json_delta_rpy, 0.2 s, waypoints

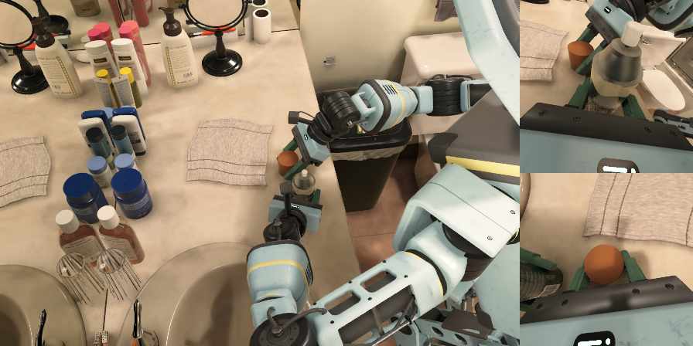R 536 191 787, 30 56 -77, 88 -47 0, 52. L 437 227 810, 45 -80 -40, -87 -50 2, 51. Camera 11 736 1744, 46 -40 -79, -68 -73 -3

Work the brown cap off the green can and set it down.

{"right": {"position": {"x": 0.1, "y": -0.1, "z": 0.0}, "grip": 0.71}, "left": {"position": {"x": 0.1, "y": 0.0, "z": 0.1}, "grip": 0.71}}
